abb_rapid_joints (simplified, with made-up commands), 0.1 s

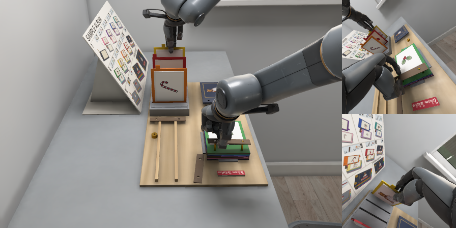R joints 97 45 -118 76 83 -82 134, 682 -300 159, 1 -6 -100, 11 -99 6, 9, tips 17 34 124, 25 60 125, 6 59 125, -13 40 67. L joints 86 66 -113 115 88 -14 -12, 517 107 64, 6 1 -100, -30 96 -1, 6, tips 18 -30 108, 25 -60 110, 6 -45 64, -14 -43 56. Torso joints 671. Base. Camera 551 816 582, 10 -84 -53, -99 -11 -1
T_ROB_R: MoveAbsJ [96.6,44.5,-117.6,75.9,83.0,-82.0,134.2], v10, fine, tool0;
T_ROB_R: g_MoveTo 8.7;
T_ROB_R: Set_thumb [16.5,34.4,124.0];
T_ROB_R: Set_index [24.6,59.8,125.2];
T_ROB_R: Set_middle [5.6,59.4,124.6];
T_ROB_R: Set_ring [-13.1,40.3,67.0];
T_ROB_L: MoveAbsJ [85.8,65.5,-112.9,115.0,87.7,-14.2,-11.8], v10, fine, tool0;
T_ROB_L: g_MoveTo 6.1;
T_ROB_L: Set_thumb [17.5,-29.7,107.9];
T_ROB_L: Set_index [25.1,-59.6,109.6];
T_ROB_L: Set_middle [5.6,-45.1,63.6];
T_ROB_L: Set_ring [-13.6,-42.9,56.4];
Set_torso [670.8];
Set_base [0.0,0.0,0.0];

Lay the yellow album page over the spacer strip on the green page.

T_ROB_R: MoveAbsJ [96.3,44.4,-117.6,75.8,82.8,-81.8,134.4], v30, fine, tool0;
T_ROB_R: Set_thumb [16.6,34.4,124.0];
T_ROB_R: Set_index [24.4,59.8,125.2];
T_ROB_R: Set_middle [5.6,59.5,124.7];
T_ROB_R: Set_ring [-13.2,40.3,67.1];
T_ROB_L: MoveAbsJ [85.7,65.7,-113.1,115.5,86.2,-14.1,-10.5], v20, fine, tool0;
T_ROB_L: g_MoveTo 0.0;
T_ROB_L: Set_thumb [19.2,-41.5,102.2];
T_ROB_L: Set_index [24.1,-49.0,103.7];
T_ROB_L: Set_middle [5.6,-45.1,63.5];
T_ROB_L: Set_ring [-13.4,-42.6,56.9];
